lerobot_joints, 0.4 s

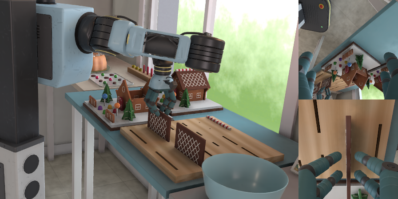R joints 69 82 -82 138 -101 84 86, 326 -270 930, 0 0 -100, -87 50 0, 20, tips 19 -18 131, 19 18 131, -19 18 131, -19 -18 131. L joints 113 95 -105 121 -68 80 39, 384 308 1045, 11 -43 -90, 97 23 1, 112, tips 19 66 131, 19 -66 131, -19 -66 131, -19 66 131. Torso joints 719. Base. Camera -783 -903 1352, 82 50 -29, 54 -84 6
{"right_j1.pos": 69.3, "right_j2.pos": 82.0, "right_j3.pos": -81.6, "right_j4.pos": 137.6, "right_j5.pos": -100.9, "right_j6.pos": 84.2, "right_j7.pos": 86.0, "right_grip.pos": 18, "right_thumb_x.pos": 18.5, "right_thumb_y.pos": -18.1, "right_thumb_z.pos": 130.6, "right_index_x.pos": 18.6, "right_index_y.pos": 18.2, "right_index_z.pos": 130.8, "right_middle_x.pos": -18.6, "right_middle_y.pos": 18.2, "right_middle_z.pos": 131.2, "right_ring_x.pos": -18.6, "right_ring_y.pos": -17.9, "right_ring_z.pos": 131.0, "left_j1.pos": 112.7, "left_j2.pos": 95.0, "left_j3.pos": -105.0, "left_j4.pos": 121.1, "left_j5.pos": -67.8, "left_j6.pos": 80.4, "left_j7.pos": 39.3, "left_grip.pos": 100, "left_thumb_x.pos": 18.6, "left_thumb_y.pos": 66.1, "left_thumb_z.pos": 131.0, "left_index_x.pos": 18.6, "left_index_y.pos": -66.1, "left_index_z.pos": 131.0, "left_middle_x.pos": -18.6, "left_middle_y.pos": -66.1, "left_middle_z.pos": 131.0, "left_ring_x.pos": -18.6, "left_ring_y.pos": 66.1, "left_ring_z.pos": 131.0, "t1.pos": 719.1, "forward.pos": 0.0, "left.pos": 0.0, "turn_left.pos": 0.0}

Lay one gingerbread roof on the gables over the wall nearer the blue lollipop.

{"right_j1.pos": 68.6, "right_j2.pos": 82.2, "right_j3.pos": -82.1, "right_j4.pos": 137.8, "right_j5.pos": -102.0, "right_j6.pos": 83.1, "right_j7.pos": 86.2, "right_grip.pos": 18, "right_thumb_x.pos": 18.5, "right_thumb_y.pos": -18.1, "right_thumb_z.pos": 130.6, "right_index_x.pos": 18.6, "right_index_y.pos": 18.2, "right_index_z.pos": 130.7, "right_middle_x.pos": -18.6, "right_middle_y.pos": 18.3, "right_middle_z.pos": 131.2, "right_ring_x.pos": -18.6, "right_ring_y.pos": -18.5, "right_ring_z.pos": 130.6, "left_j1.pos": 112.7, "left_j2.pos": 95.0, "left_j3.pos": -105.0, "left_j4.pos": 121.1, "left_j5.pos": -67.8, "left_j6.pos": 80.4, "left_j7.pos": 39.3, "left_grip.pos": 100, "left_thumb_x.pos": 18.6, "left_thumb_y.pos": 66.1, "left_thumb_z.pos": 131.0, "left_index_x.pos": 18.6, "left_index_y.pos": -66.1, "left_index_z.pos": 131.0, "left_middle_x.pos": -18.6, "left_middle_y.pos": -66.1, "left_middle_z.pos": 131.0, "left_ring_x.pos": -18.6, "left_ring_y.pos": 66.1, "left_ring_z.pos": 131.0, "t1.pos": 719.1, "forward.pos": 0.3, "left.pos": 0.1, "turn_left.pos": 0.0}
